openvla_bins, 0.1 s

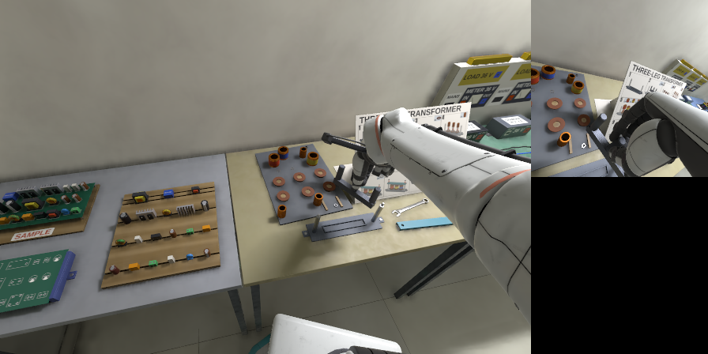R 270 13 702, 0 69 73, 48 -64 60, 4, tips 21 54 175, 33 81 178, 7 77 177, -14 61 80, -31 60 72. Base. Camera 711, 0 -68 -73

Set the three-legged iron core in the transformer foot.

129 133 130 128 119 117 0 128 128 128 128 128 128 128 128 128 128 128 128 128 128 128 128 128 128
